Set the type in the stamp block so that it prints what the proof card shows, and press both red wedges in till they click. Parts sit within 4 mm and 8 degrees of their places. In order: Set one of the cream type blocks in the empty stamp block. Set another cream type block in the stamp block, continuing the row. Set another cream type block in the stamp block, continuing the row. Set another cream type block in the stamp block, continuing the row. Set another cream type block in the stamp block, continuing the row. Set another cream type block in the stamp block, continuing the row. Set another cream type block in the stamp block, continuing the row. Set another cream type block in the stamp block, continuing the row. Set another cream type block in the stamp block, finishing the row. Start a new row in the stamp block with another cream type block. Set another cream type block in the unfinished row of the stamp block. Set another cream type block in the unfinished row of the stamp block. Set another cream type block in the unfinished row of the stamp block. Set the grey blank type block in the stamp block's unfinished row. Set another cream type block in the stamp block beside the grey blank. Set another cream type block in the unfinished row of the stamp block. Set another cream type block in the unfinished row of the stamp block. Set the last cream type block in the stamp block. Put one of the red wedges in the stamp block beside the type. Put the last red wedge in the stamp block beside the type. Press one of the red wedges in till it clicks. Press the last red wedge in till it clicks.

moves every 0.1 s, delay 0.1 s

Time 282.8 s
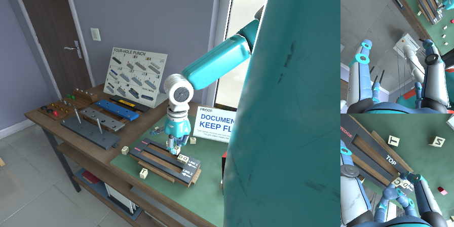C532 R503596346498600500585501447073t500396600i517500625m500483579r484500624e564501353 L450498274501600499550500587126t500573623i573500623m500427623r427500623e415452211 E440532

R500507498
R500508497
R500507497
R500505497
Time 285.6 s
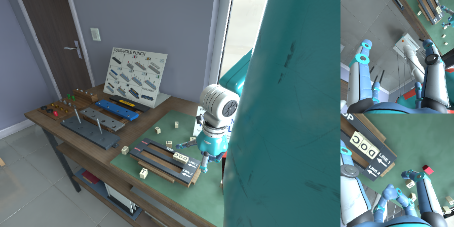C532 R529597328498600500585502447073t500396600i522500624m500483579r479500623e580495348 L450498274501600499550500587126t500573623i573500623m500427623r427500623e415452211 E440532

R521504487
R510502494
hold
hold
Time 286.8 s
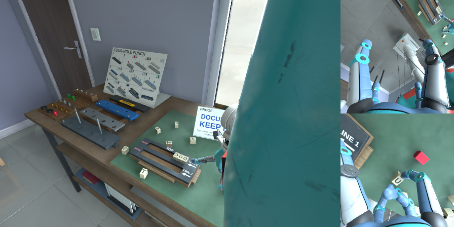C532 R539606322499600500584501445073t500396600i522500624m500483579r479500623e585500344 L450498274501600499550500587126t500573623i573500623m500427623r427500623e415452211 E440532

R500500500
hold
hold
Ri496500501r504500501
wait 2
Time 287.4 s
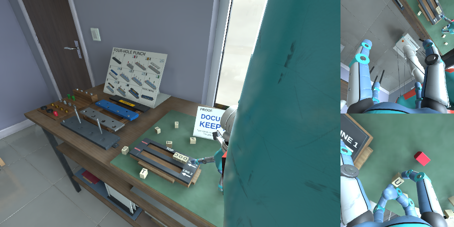C532 R539607322499600500584501445073t500396600i521500624m500483579r479500623e585500344 L450498274501600499550500587126t500573623i573500623m500427623r427500623e415452211 E440532

Ri495500499r505500500
Ri495500499r505500499
Ri495500499
Ri494500498r507500498
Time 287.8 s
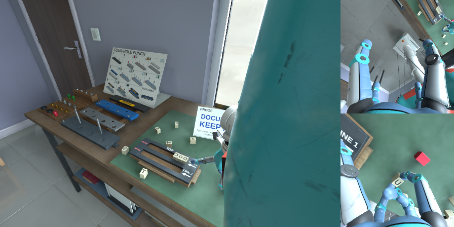C532 R539607322499600500584501445073t500396600i517500624m500483579r483500624e585500344 L450498274501600499550500587126t500573623i573500623m500427623r427500623e415452211 E440532

Ri492500497r508500497
hold
hold
R493490505
R484481511
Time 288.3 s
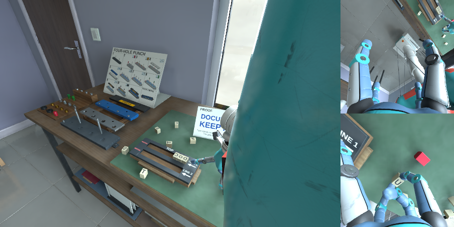C532 R538606322499600500584501445073t500396600i517500625m500483579r484500624e585500344 L450498274501600499550500587126t500573623i573500623m500427623r427500623e415452211 E440532

R470478521
R458480528500499500500
R451482533
R450485533500499500500
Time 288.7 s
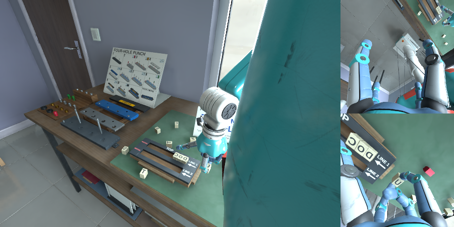C532 R524598332498600500584501446073t500396600i517500625m500483579r484500624e578496349 L450498274501600499550500587126t500573623i573500623m500427623r427500623e415452211 E440532

R451491533500499500500
R454496531
R465500523
R478502514500499500500
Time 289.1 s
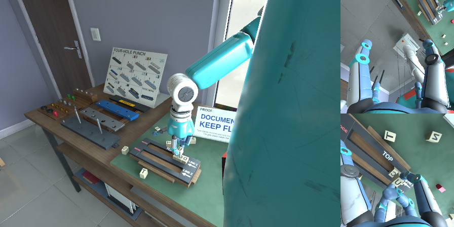C532 R503595345498600500585501447073t500396600i516500625m500483579r484500624e565499353 L450498274501600499550500587126t500573623i573500623m500427623r427500623e415452211 E440532

R490502507
hold
hold
hold
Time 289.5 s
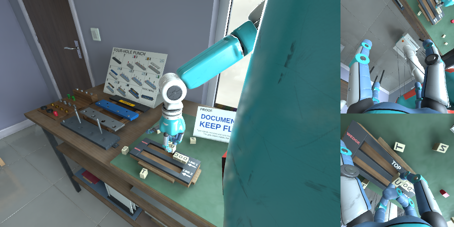C532 R499596348499600499585501448073t500396600i516500625m500483579r484500624e561502353 L450498274501600499550500587126t500573623i573500623m500427623r427500623e415452211 E440532

R501502499
R500505498500501500500
R500507497
R500506497
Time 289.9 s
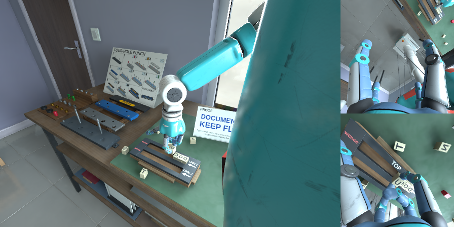C532 R499597347498600499585501447073t500396600i516500625m500483579r484500624e560503353 L450498274501600499550500587126t500573623i573500623m500427623r427500623e415452211 E440532

R500506497
R500505497
R501505497
R502505498
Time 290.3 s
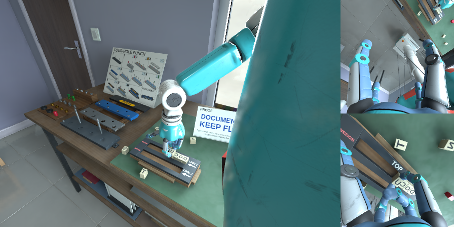C532 R499600346499600499585501447073t500396600i517500625m500483579r484500624e560505352 L450498274501600499550500587126t500573623i573500623m500427623r427500623e415452211 E440532

hold
R501500500
hold
hold
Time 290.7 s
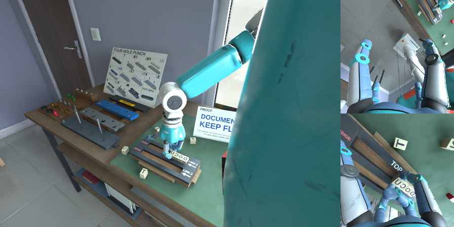C532 R499602346499600499585501447073t500396600i517500625m500483579r484500624e560506351 L450498274501600499550500587126t500573623i573500623m500427623r427500623e415452211 E440532

Ri504500500r496500500
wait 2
Ri503500500r496500500
Ri502500499r498500499
hold
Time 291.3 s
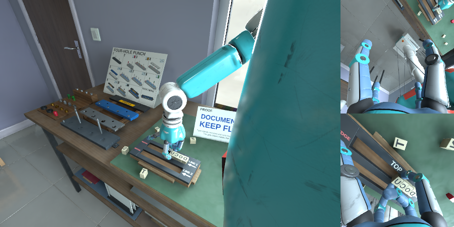C532 R499602346499600499585501447073t500396600i520500624m500483579r480500624e560506351 L450498274501600499550500587126t500573623i573500623m500427623r427500623e415452211 E440532

Rr499500499
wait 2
R499491503500504500500
R497483507500511500500e505495501
R494482517500524501500e503496501
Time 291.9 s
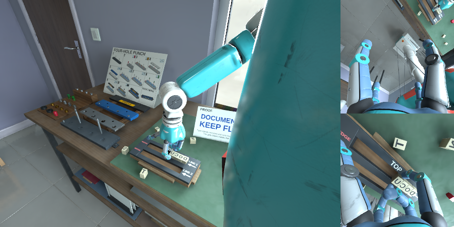C532 R499601347499600499583501445073t500396601i521500624m500483579r479500623e560505352 L450498274501600499550500587126t500573623i573500623m500427623r427500623e415452211 E440532

R491486525500536500500
R488491532500545500500
R486496535500550500500
R486500536501552500500
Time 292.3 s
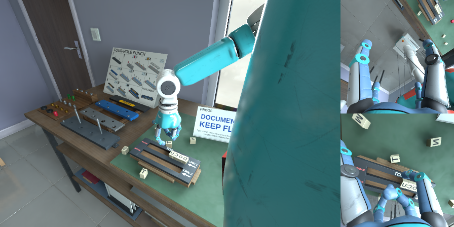C532 R495595357498600499548500412073t500396601i521500624m500483579r479500623e559505352 L450498274501600499550500587126t500573623i573500623m500427623r427500623e415452211 E440532

R486502536501552500500
R487503536500552500500
R487504536500551500500
R487504533501548500500
